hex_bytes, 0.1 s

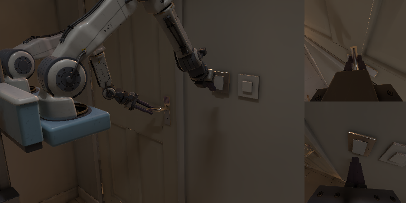R 227 276 1155, 45 57 69, 84 0 -55, 0. L -26 451 1457, 81 52 29, 31 -79 53, 16. Camera 1455, -1 27 96, 100 4 0

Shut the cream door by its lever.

8007FF800800800800FFB7FF8147DF82285986FFFD
